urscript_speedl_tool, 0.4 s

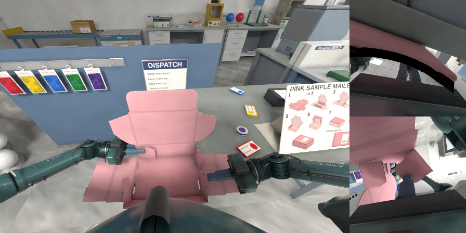R 121 442 187, -96 26 -6, 6 -1 -100, 0. L -134 459 307, 100 4 4, -4 9 99, 7. Base. Head -6 42. Camera 1317, 0 67 74, 100 0 0

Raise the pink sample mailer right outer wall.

speedl(in_tool([0.007, -0.006, -0.045, 0.00, 0.00, 0.00]), a=5) # right
rq_move(255) # right
speedl(in_tool([0.000, 0.000, 0.000, 0.00, 0.00, 0.00]), a=5) # left
rq_move(245) # left
set_base([0.000, 0.000, 0.000])
set_head([0.00, 0.00])
